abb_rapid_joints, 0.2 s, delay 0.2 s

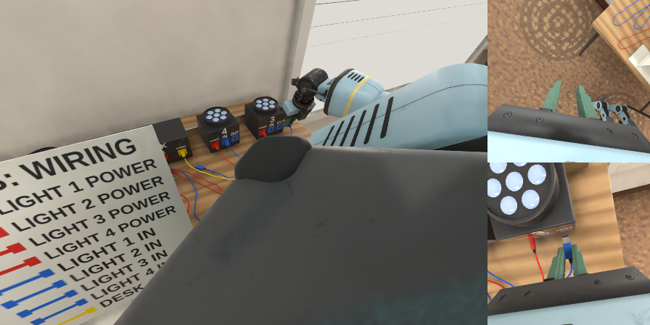R joints -29 66 51 95 -112 68 -160, 329 -707 93, 30 -19 -94, -54 -84 0, 14. L joints 86 125 -52 118 111 -76 -1, 288 571 332, 35 0 -94, -1 -100 0, 30. Torso joints 436. Base. Head -58 48. Camera 139 -66 565, 36 -57 -74, -85 -53 0
T_ROB_R: MoveAbsJ [-28.7,65.9,51.3,94.6,-111.6,68.5,-160.3], vmax, fine, tool0;
T_ROB_R: g_MoveTo 13.9;
T_ROB_L: MoveAbsJ [86.2,124.7,-51.7,118.0,110.6,-75.8,-0.9], vmax, fine, tool0;
T_ROB_L: g_MoveTo 30.3;
Set_torso [435.8];
Set_base [0.0,0.0,0.0];
Set_head [-57.9,48.0];

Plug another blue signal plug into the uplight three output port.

T_ROB_R: MoveAbsJ [-25.7,69.5,39.9,88.4,-110.4,59.0,-159.7], vmax, fine, tool0;
T_ROB_R: g_MoveTo 0.3;
T_ROB_L: MoveAbsJ [86.2,124.7,-51.8,118.0,110.7,-75.7,-0.9], vmax, fine, tool0;
Set_base [0.1,-0.1,0.0];
